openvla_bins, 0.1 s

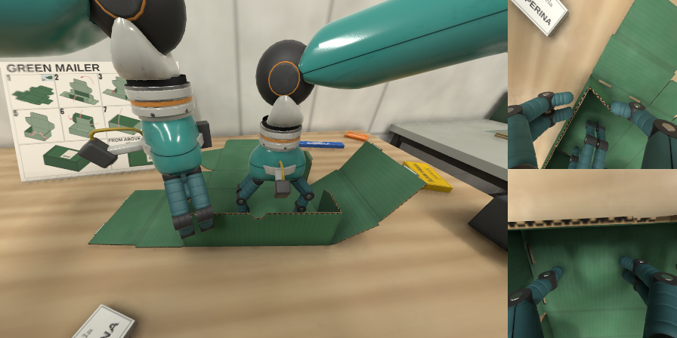R 36 84 334, -1 84 55, -100 0 -2, 83, tips 0 -51 145, 12 46 146, -12 52 146. L -95 63 262, -1 84 54, -44 -49 75, 48, tips 0 33 131, 12 -32 131, -12 -33 131. Base. Head 0 33. Camera 270, 0 -84 -54

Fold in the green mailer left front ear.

128 128 128 128 128 128 160 128 128 128 128 128 128 128 128 128 124 121 126 128 114 119 95 128 128 128 128 128 128 128 128 128 128 128 128 128 128
